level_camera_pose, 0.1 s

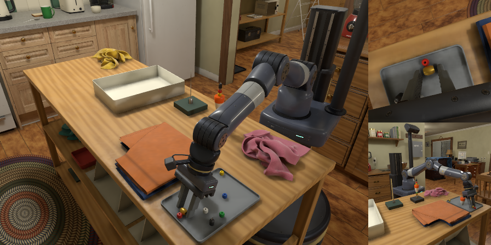R 5 600 535, -27 94 -20, -61 0 79, 32. Base. Camera 621, 0 52 85, 100 0 0
R501650384473594480439500579032 B500500500

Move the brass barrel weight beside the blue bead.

R501650384473594480439500579011
